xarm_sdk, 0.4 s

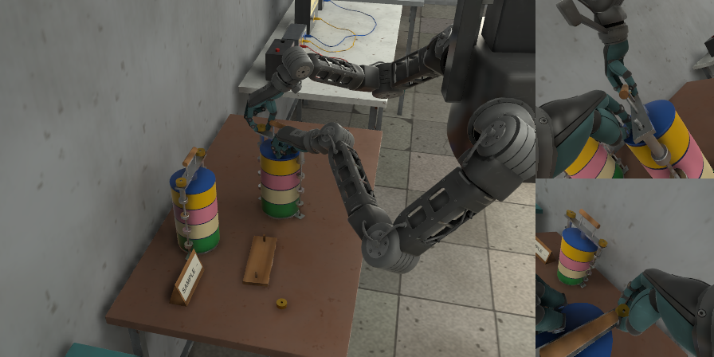R 570 -267 275, 0 0 -100, 100 4 0, 19, tips 16 28 124, 24 62 125, 6 63 125, -11 43 56. L 505 -175 238, 40 -26 -88, -75 46 -47, 0, tips 17 -49 121, 27 -57 126, 5 -47 122, -10 -42 60. Base. Camera 430 1193 1125, 7 -81 -58, -100 -8 -1
right.set_servo_cartesian([569.7, -267.0, 275.0, 180.0, 0.2, 92.1])
right.set_gripper_position(171)
right.move_thumb(15.6, 28.4, 124.0)
right.move_index(24.0, 62.4, 124.9)
right.move_middle(6.1, 63.2, 125.2)
right.move_ring(-10.7, 43.1, 55.8)
left.set_servo_cartesian([504.9, -175.2, 238.2, -151.7, -1.0, -121.8])
left.set_gripper_position(0)
left.move_thumb(16.6, -49.5, 121.2)
left.move_index(27.1, -57.0, 125.6)
left.move_middle(4.9, -47.0, 122.4)
left.move_ring(-10.0, -41.7, 60.4)
base.move(0.0, 0.0, 0.0)

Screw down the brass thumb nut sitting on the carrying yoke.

right.set_servo_cartesian([569.1, -268.5, 274.4, 180.4, 0.1, 133.6])
right.set_gripper_position(242)
right.move_thumb(15.1, 24.7, 124.1)
right.move_index(23.9, 65.4, 124.9)
right.move_middle(6.2, 66.9, 125.2)
right.move_ring(-10.2, 42.6, 55.8)
left.set_servo_cartesian([503.6, -172.7, 222.4, -153.3, 0.0, -121.5])
left.move_thumb(19.7, -75.9, 104.0)
left.move_index(18.0, -30.4, 114.3)
left.move_middle(3.6, -33.5, 114.2)
left.move_ring(-10.0, -42.2, 57.8)
base.move(0.0, -0.1, 0.0)
